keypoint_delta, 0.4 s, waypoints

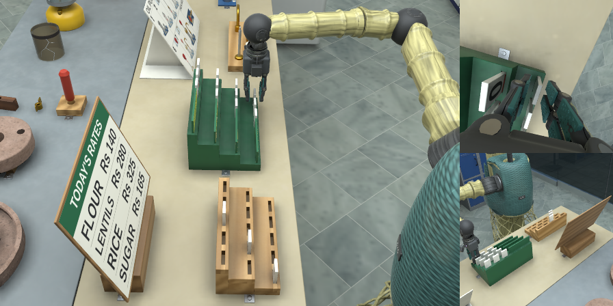R 98 958 1314, 1 100 0, 100 -1 -1, 30. Camera 1027, 1 68 73, 100 -2 0

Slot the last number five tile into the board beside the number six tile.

R511426501
